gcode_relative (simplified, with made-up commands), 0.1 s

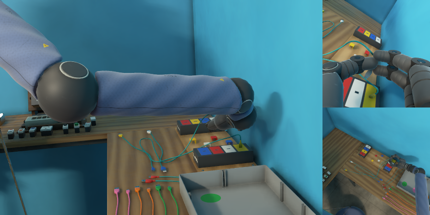R 861 -209 156, 20 94 -27, 89 -6 46, 0, tips 0 -9 159, 15 4 160, -15 4 160. Base. Camera 340 -1481 537, 23 94 -24, 97 -25 -6

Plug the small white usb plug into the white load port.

G91 G1 X0.8 Y-1.2 Z0.4 A0.4 B0.7 C-0.1 S0.0
